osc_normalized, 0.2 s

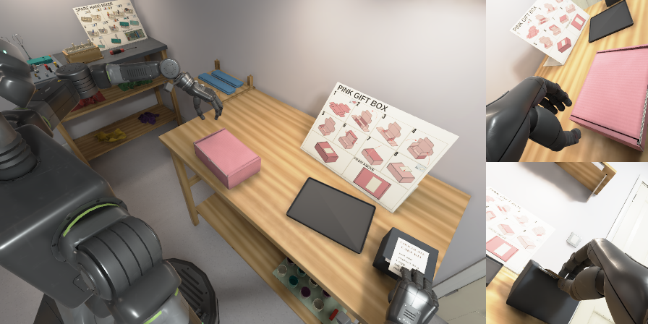R 421 -677 901, 89 -3 -46, 46 -1 89, 0, tips 15 41 124, 21 53 125, 4 53 126, -13 51 122, -28 49 110. L 574 98 977, 1 -13 -99, -49 86 -12, 39, tips 15 -20 125, 21 -74 125, 4 -74 125, -12 -74 122, -27 -77 109. Base. Camera 12 -473 1530, 56 41 -72, 58 -81 0

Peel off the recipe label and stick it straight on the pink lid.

[-0.035, 0.001, 0.029, 0.000, 0.000, 0.000, 1.00, 0.000, 0.000, 0.000, 0.000, 0.000, 0.000, 0.000, 0.000, 0.000, 0.000, 0.000, 0.000, 0.000, 0.000, 0.000, 0.000, 0.000, 0.000, 0.000, 0.000, 0.000, 0.32, 0.000, -0.029, 0.000, -0.002, 0.027, 0.000, 0.000, 0.027, -0.001, 0.003, 0.042, 0.005, 0.000, 0.032, 0.000, 0.000, 0.000, 0.000]
